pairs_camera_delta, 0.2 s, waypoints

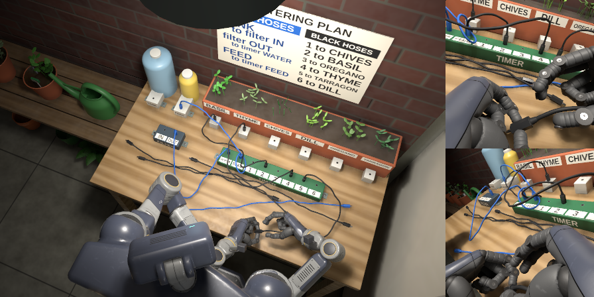R 160 280 1434, -85 29 44, -8 -90 44, 29, tips 15 25 124, 24 69 125, 6 68 125, -10 40 66, -22 39 60. L 134 303 1480, 77 24 59, 2 91 -41, 1, tips 17 -35 106, 18 -57 108, 6 -45 63, -10 -43 56, -22 -42 51. Base. Camera 2372, -2 -42 -91

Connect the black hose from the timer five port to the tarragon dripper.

R: position x=-4 y=+1 z=+0 rotation rx=+0.0 ry=+0.0 rz=+0.0 grip=+1 thumb thumb_x=+0 thumb_y=+0 thumb_z=+0 index index_x=+0 index_y=+0 index_z=+0 middle middle_x=+0 middle_y=+0 middle_z=+0 ring ring_x=+0 ring_y=+0 ring_z=+0 little little_x=+1 little_y=+0 little_z=+0 | L: position x=+0 y=+0 z=-1 rotation rx=-1.1 ry=+2.0 rz=-3.1 grip=-1 thumb thumb_x=+1 thumb_y=-6 thumb_z=-3 index index_x=+1 index_y=+7 index_z=-3 middle middle_x=+0 middle_y=+1 middle_z=+0 ring ring_x=+0 ring_y=+0 ring_z=+0 little little_x=+0 little_y=+0 little_z=+0 | base forward=+0 left=+0 turn_left=+0.0
